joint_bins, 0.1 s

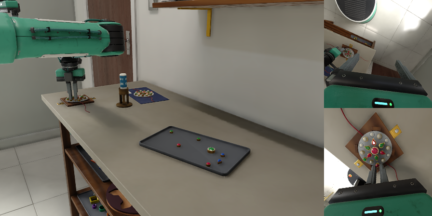R joints 87 1 -98 84 -93 81 37, 538 121 837, 0 -1 -100, 72 -70 1, 11. L joints 152 72 -129 119 115 -100 43, 427 391 1112, 0 0 -100, 0 100 0, 110. Torso joints 571. Base. Camera -57 -948 1174, 70 64 -32, 67 -74 0

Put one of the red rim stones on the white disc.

128 129 128 129 128 128 128 22 128 128 128 128 128 128 128 255 128 128 128 128
